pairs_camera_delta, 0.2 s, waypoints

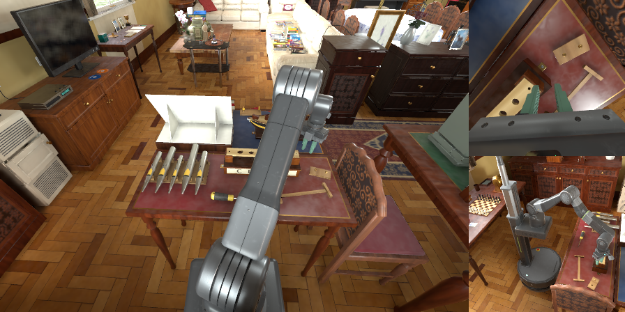R 336 -34 972, -1 73 68, 73 47 -50, 27. Base. Head 0 43. Camera 796, 0 -73 -68

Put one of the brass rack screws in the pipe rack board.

position x=+32 y=+8 z=+3 rotation rx=+0.0 ry=+16.6 rz=+15.1 | base forward=+0 left=+0 turn_left=+0.0
